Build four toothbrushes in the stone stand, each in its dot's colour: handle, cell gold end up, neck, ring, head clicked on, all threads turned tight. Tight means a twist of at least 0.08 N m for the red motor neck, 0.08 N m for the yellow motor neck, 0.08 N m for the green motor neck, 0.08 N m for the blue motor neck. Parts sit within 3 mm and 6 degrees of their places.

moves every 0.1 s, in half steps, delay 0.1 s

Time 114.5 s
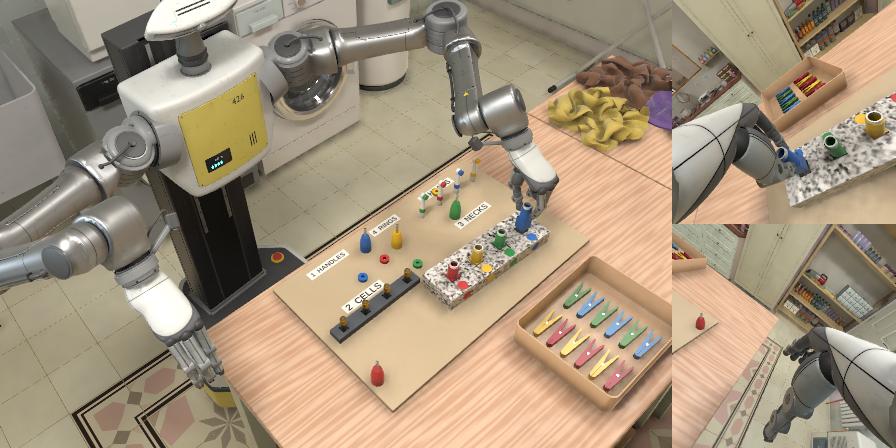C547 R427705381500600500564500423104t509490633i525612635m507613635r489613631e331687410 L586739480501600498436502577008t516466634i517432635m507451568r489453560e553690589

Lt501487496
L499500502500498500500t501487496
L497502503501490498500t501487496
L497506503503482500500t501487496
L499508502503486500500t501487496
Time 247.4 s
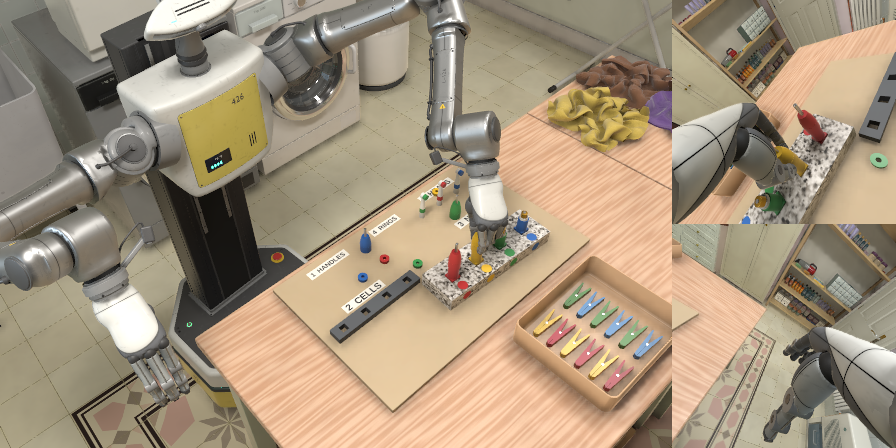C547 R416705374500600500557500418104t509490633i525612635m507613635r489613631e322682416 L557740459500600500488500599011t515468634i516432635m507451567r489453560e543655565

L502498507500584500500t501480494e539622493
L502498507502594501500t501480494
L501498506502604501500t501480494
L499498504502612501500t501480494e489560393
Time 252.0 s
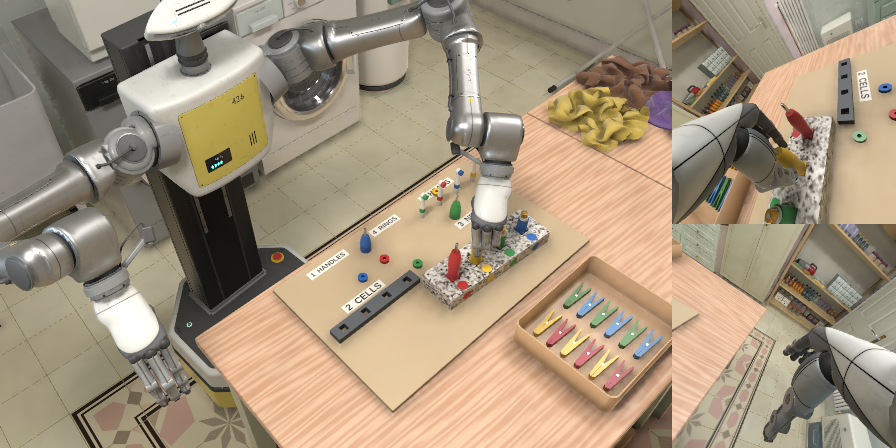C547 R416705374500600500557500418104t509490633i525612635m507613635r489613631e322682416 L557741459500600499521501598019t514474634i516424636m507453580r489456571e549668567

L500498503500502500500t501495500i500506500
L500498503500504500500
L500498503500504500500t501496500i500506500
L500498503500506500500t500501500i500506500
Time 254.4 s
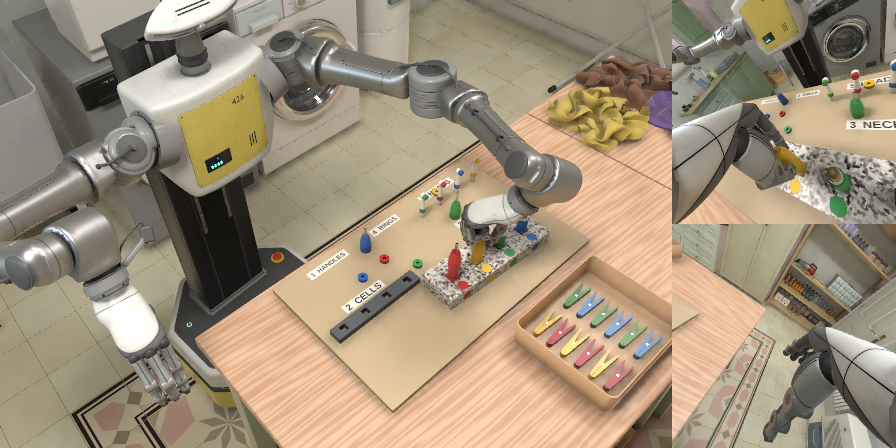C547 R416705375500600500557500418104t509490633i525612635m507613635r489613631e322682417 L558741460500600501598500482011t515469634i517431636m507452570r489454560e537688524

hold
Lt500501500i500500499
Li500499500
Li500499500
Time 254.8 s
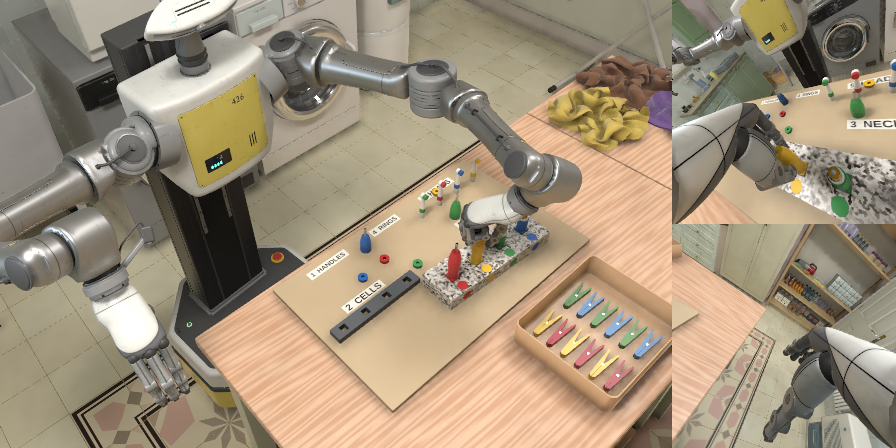C547 R416705374500600500557500418104t509490633i525612635m507613635r489613631e322682417 L558740460500600500598500482014t515471634i517429635m507452570r489454560e537688524

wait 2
Lt500503500i500497500r500500501
L499494504500498500500i500496500m500500502r500502505
L499480504t499503500i499496500m500500506r500503507
L499464504m500500507r500502507
L497440503m500500506r500501505
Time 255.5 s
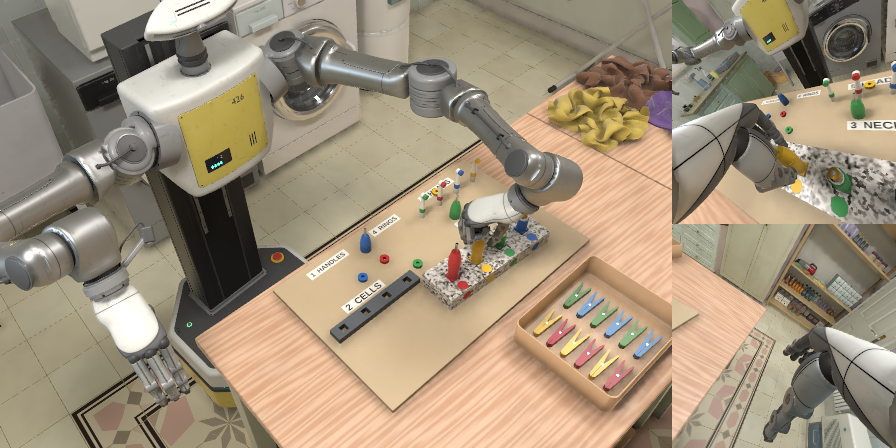C547 R416705374500600500557500418104t509490633i525612635m507613635r489613631e322682417 L558739460500600501598500483019t515474634i517424636m507452573r489456565e537687524

L498424506498498499500m500501504r500500504e483454486
L496428517498486499500m500500502e504448521
L495442532500470500500m500500502e528458561
L495474550500448500500m500500501
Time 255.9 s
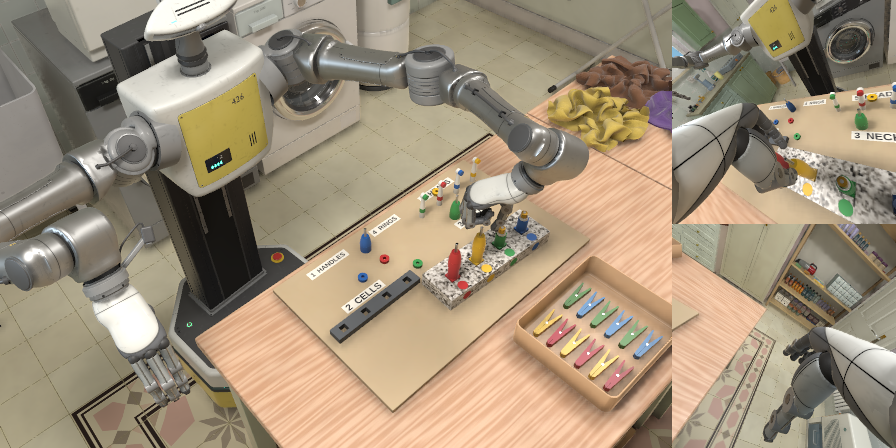C547 R416705374500600500557500418104t509490633i525612635m507613635r489613631e322682417 L558726460501600500599499486020t515474634i516423636m507453579r489457571e537678526

L495500566499430502500
L491520578497418503500
L490526579497414503500e534486674
L488528578499412502500e513478665
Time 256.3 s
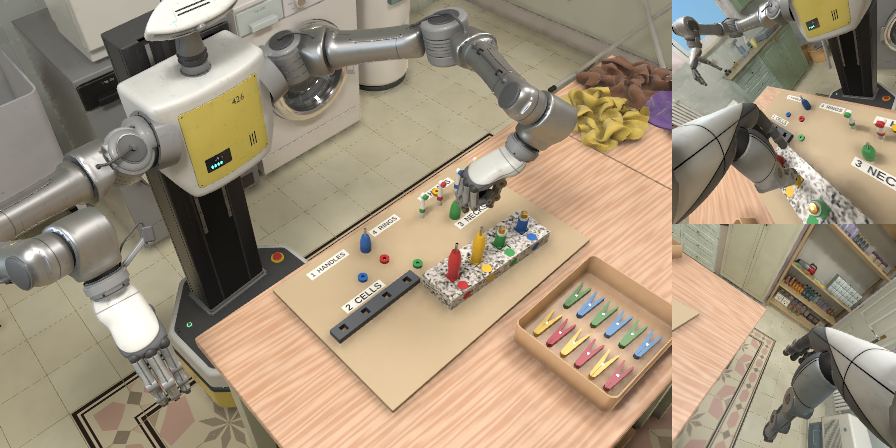C547 R416705375500600500557500418104t509490633i525612635m507613635r489613631e322682416 L557724472501600500595499531020t515474634i516423636m507453580r489456571e548674556

L488528578499412502500e497476655
L490530579499412502500e484474647
L491532578497414500500
L492536571497420500500
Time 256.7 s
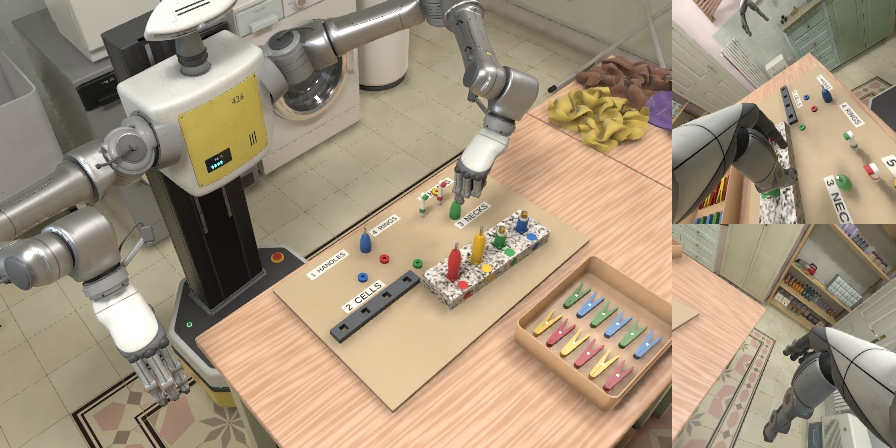C547 R416705375500600500557500418104t509490633i525612635m507613635r489613631e322682416 L555730488501600501559498581020t515474634i516423636m507453580r489456571e548668589

L489540561497432500500
L490538541496454502500
L492530522497474500500
L497518510
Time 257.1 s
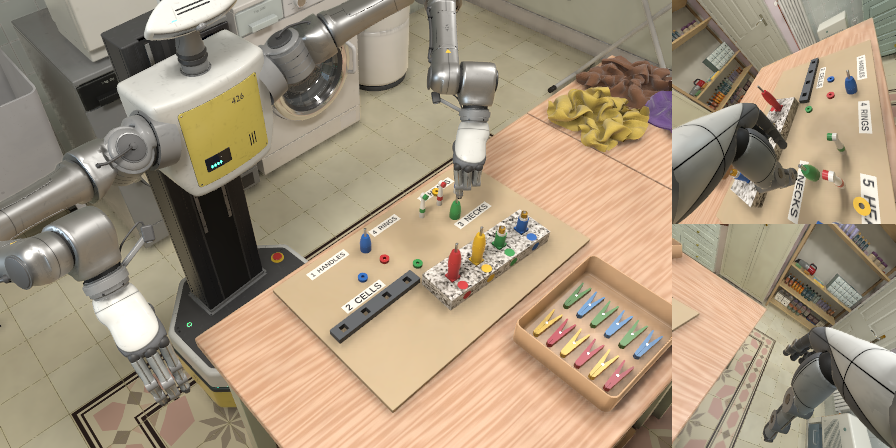C547 R416705375500600500557500418104t509490633i525612635m507613635r489613631e322683416 L553738500500600500514500599020t515474634i516423636m507453580r489456571e543666608

hold
hold
hold
L499508504
L499518504
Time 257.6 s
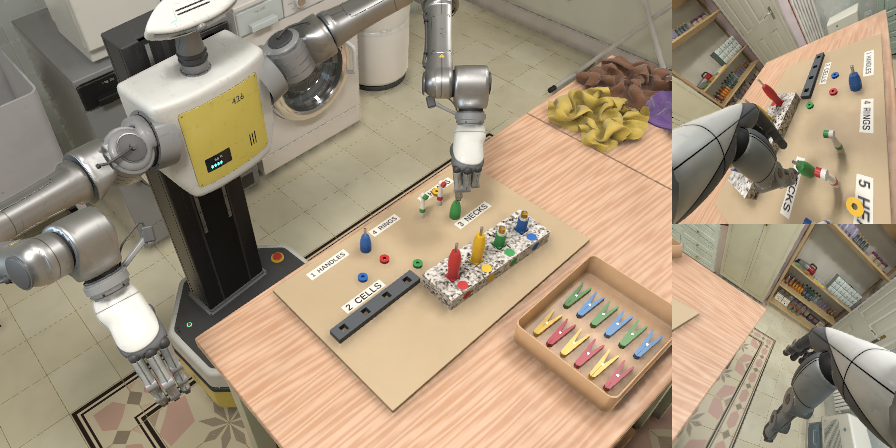C547 R416705375500600500557500418104t509490633i525612635m507613635r489613631e322683416 L553740501500600500510500600020t515474634i516423636m507453580r489456571e543667610

L499532502
L499540502
L499548502e509510486
L497550503
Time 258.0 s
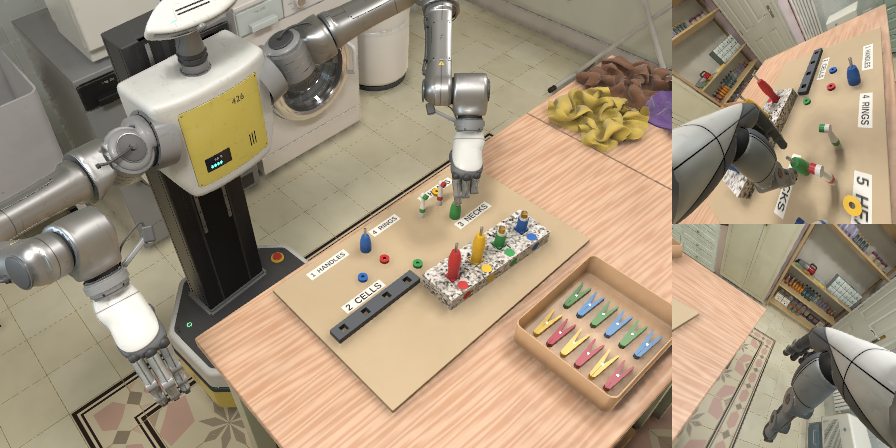C547 R416705375500600500557500418104t509490633i525612635m507613635r489613631e322683416 L553746501500600500510500600020t515474634i516423636m507453580r489456571e544669609

L499544502500500500500
L499536502
L500526503
L499516502
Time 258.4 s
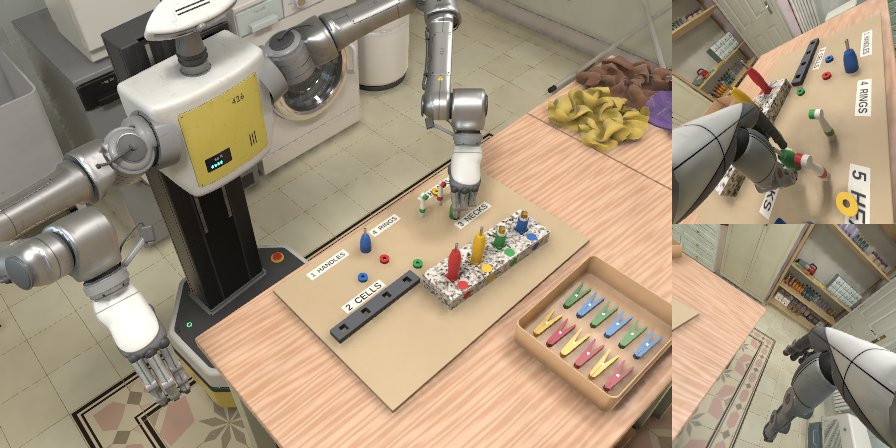C547 R416705375500600500557500418104t509490633i525612635m507613635r489613631e322683416 L553756501500600500510500600020t515474634i516423636m507453580r489456571e545672606

L499508502
L499502502
hold
hold
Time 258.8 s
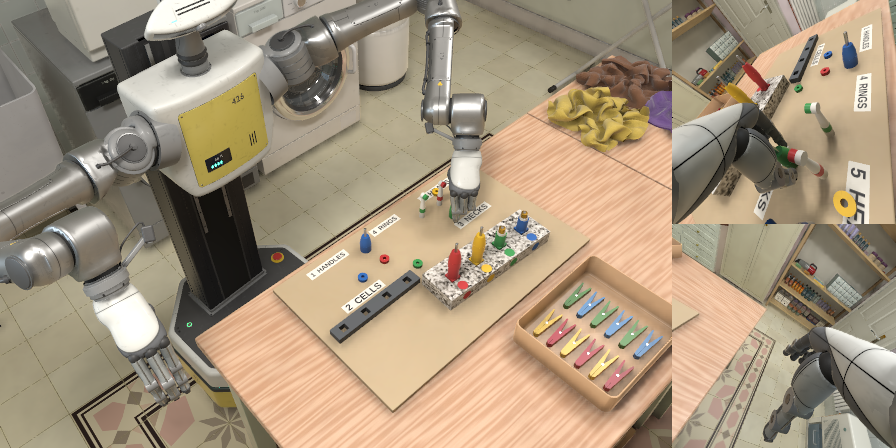C547 R416705375500600500557500418104t509490633i525612635m507613635r489613631e322683416 L553758501500600500510500600020t515474634i516423636m507453580r489456571e546673606

hold
hold
hold
L500498500
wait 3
L495498503500498500500t501498501i500504500
Lt501496501i500506500
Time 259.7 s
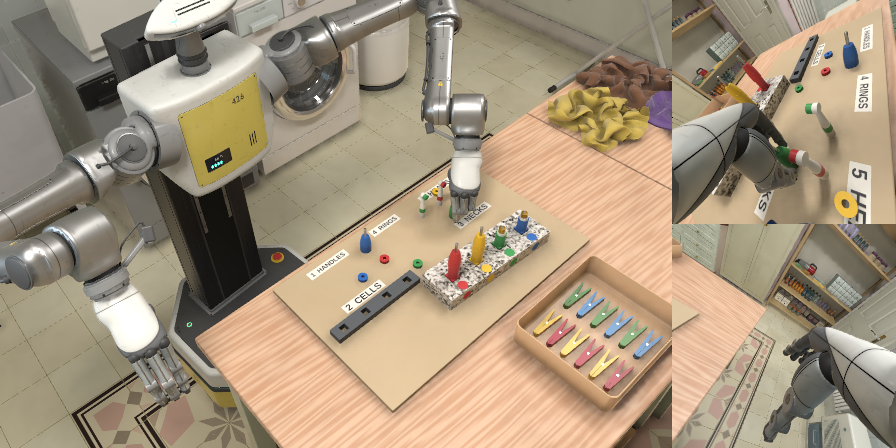C547 R416705375500600500557500418104t509490633i525612635m507613635r489613631e322683416 L553758501500600500510500600020t515474634i516423636m507453580r489456571e546673606

L496498505500498500500t501495500i500506500
L497498503500498500500t501494500i500506500
L499500502500496500500t501495500i500506500
Lt500498499i500504499
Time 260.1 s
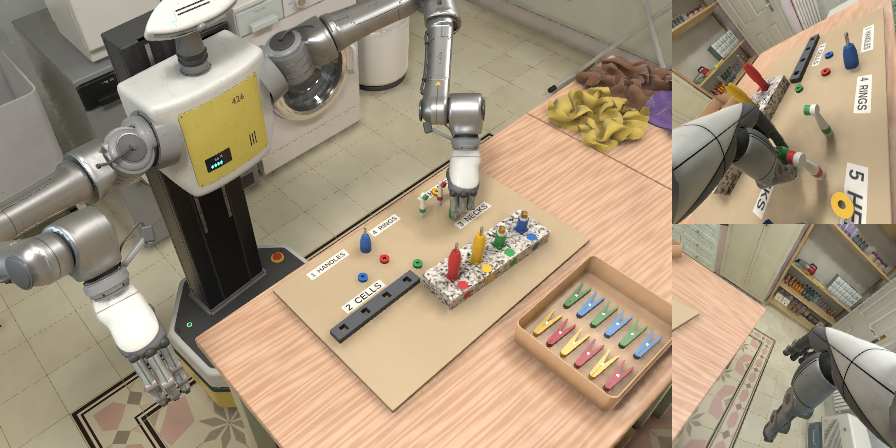C547 R416705375500600500557500418104t509490633i525612635m507613635r489613631e322683416 L552758501500600500508500600012t515469635i516430636m507453580r489456571e546673606

Lt500493497i501508497m500500498r500500499
L499496502500498500500t501487496i502513496m500500496r500500497
L499484502t501485496i502514496
L503468497498498499500t501485496m500500497r500500497
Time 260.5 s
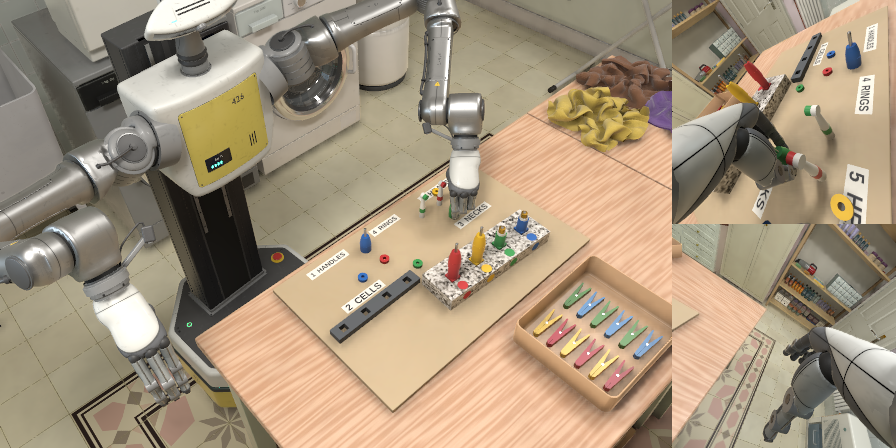C547 R416705375500600500557500418104t509490633i525612635m507613635r489613631e322683416 L552758501500600501506499600011t515469634i516432635m507453577r489456569e546673606

L512450482498492499500t501485496m500500497r500500497
L526436462499484502500t501485496m500500497r500500497
L538434441499478502500t501485496m500500497r500499497e508476449
L545438429500474500500t501485496m500500497r500499497
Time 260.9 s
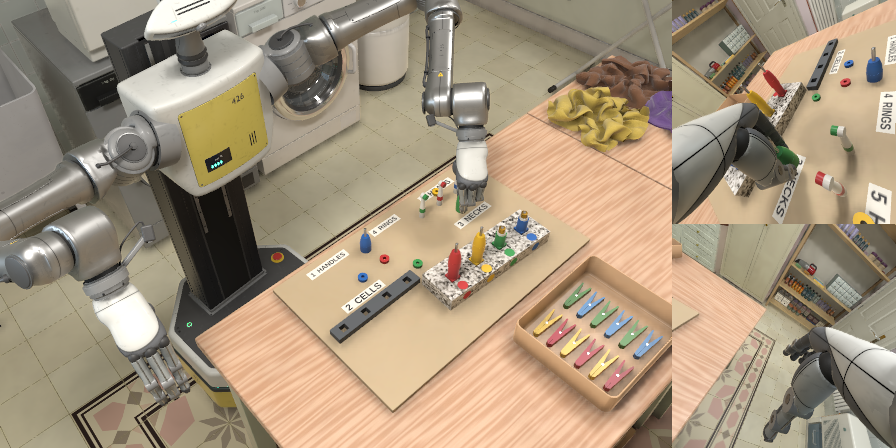C547 R416705375500600500557500418104t509490633i525612635m507613635r489613631e322683416 L556747495499600499498501600010t515469634i516432635m507452574r489456565e545670605

L547440423498472499500t501485496m500500497r500499497
L547442423498470499500t501486496m500500497r500499497
L547450427497472497500t501486496m500500497
L543462434497474497500t501486496m500499497r500499498e504488431
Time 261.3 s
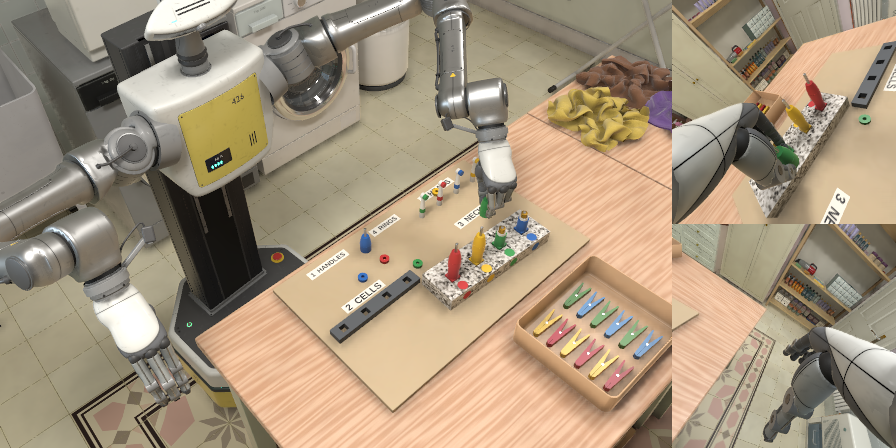C547 R416705375500600500557500418104t509490633i525612635m507613635r489613631e322683416 L566735479499600499478501598010t515469634i516432635m507452570r489455562e547666592

L531486453498480499500t501486496r500499499
L518504471500488497500t500486496
L509512489t500486496
L504508498498498499500t500486496
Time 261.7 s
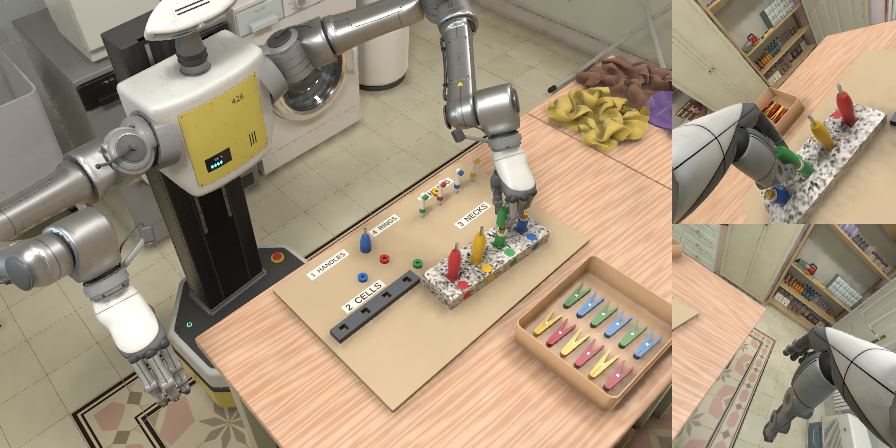C547 R416705374500600500557500418104t509490633i525612635m507613635r489613631e322682416 L572734470500600499467501594011t515469634i516432636m507451567r489454560e548665581

Lt500486496
L499500504498500499500t500486496
Lt500486496
Lt500486496
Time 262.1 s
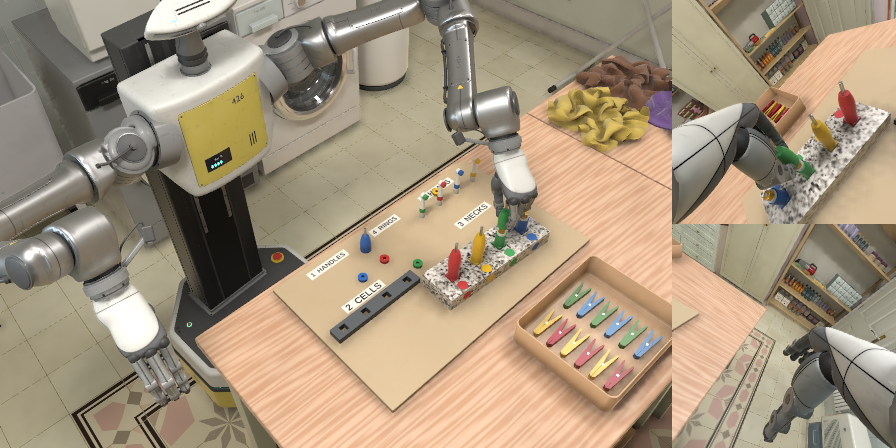C547 R416705375500600500557500418104t509490633i525612635m507613635r489613631e322682416 L572734469501600498466502594011t515469634i516432636m507451567r489454560e548666580

L500500503t500486496
L500502503497500503500t500486496
L502506504495500506500t500486496
L502512504t500486496
L500516503t500486496
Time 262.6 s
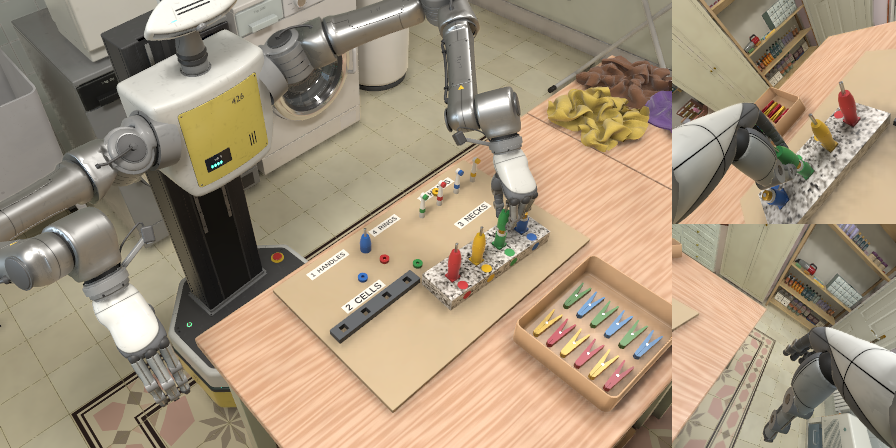C547 R416705375500600500557500418104t509490633i525612635m507613635r489613631e322682416 L572735469498600497466503594011t515469634i516432636m507451567r489454560e549666581

L499516502499500502500t500486496
L499514502t500486496
L497512503500500500500t500486496
L497508503500504500500t500486496
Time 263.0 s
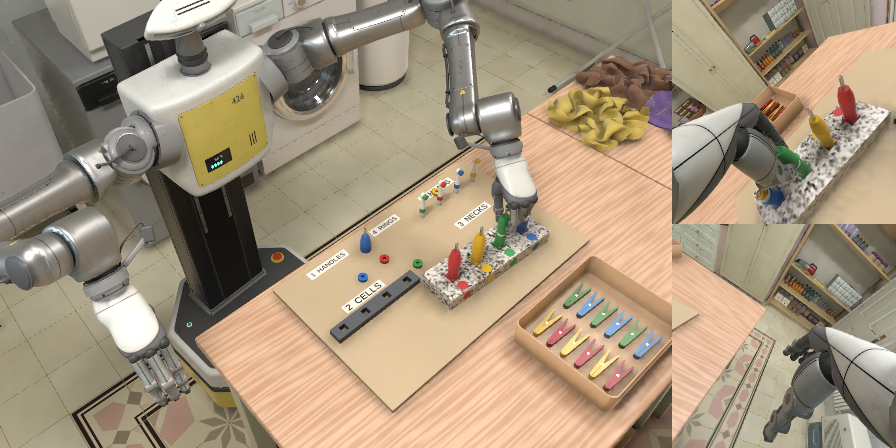C547 R416705375500600500557500418104t509490633i525612635m507613635r489613631e322682416 L572739469497600496466503594011t515469634i516432636m507451567r489454560e549668581

L500502503500530500500t500486496
L502502501501558498500t500486496i502514495e509532486
L502502501501576498500t500486496e519570477
L502500501502588501500t500487496
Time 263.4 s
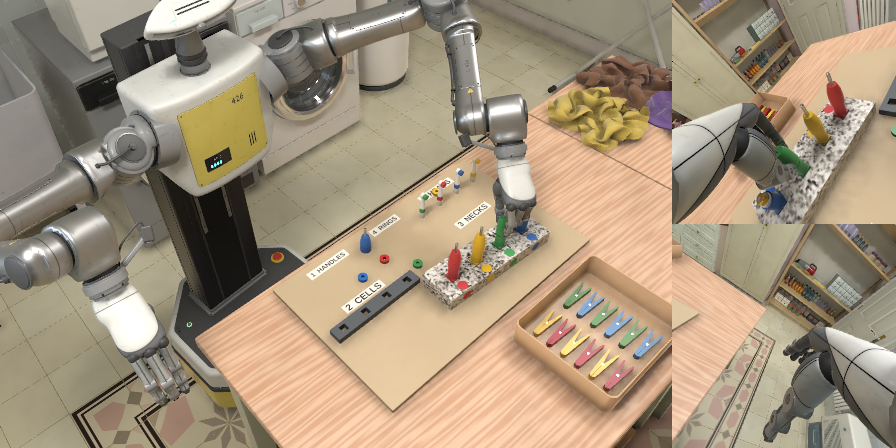C547 R416705375500600500557500418104t509490633i525612635m507613635r489613631e322682416 L572739469497600497486503599011t515468634i516432635m507451567r489454560e550671580

L500500503500598503500t500487497
L497500500500604503500t500487497
L497498500499604502500t500487497
L497498500500604500500t500486496
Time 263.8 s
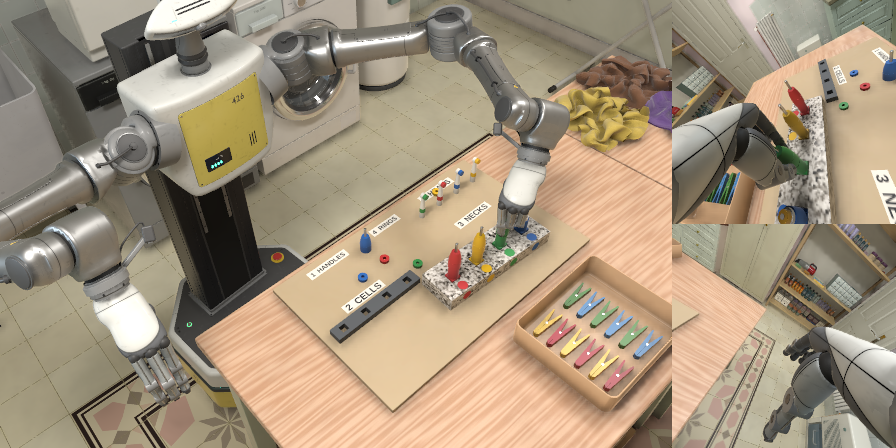C547 R416705375500600500557500418104t509490633i525612635m507613635r489613631e322682416 L572739469496600499550503586011t515468634i516432635m507451567r489454560e552685568

L497500503502598501500t500486496e461512342
L496498502503586500500t500486496
L497496500503576497500t499487497
L497498503504560498500t499487497
